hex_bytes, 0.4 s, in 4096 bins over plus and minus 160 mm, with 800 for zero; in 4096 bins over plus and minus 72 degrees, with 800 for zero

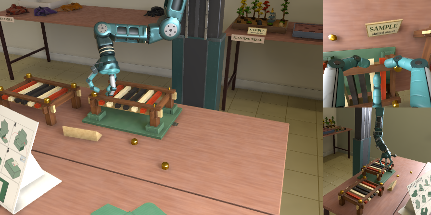R -234 568 1188, -18 98 -7, -58 -5 81, 38, tips 0 -27 137, 24 14 136, -24 14 136. Base. Camera 1466, 0 47 88, 100 0 0

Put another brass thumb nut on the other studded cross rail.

7F46E67EC77F92948CBE7800800800800800800800800800800800800
